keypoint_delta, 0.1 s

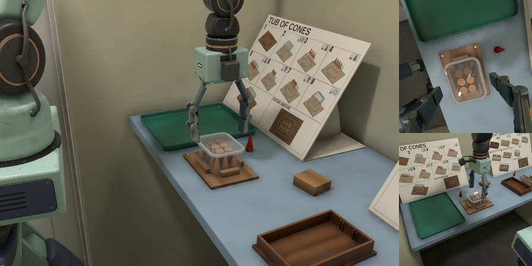R 44 383 842, 0 100 0, 92 0 40, 104. Camera 476, 0 42 91, 100 0 0

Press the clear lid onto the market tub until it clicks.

R500467500500500500500500500
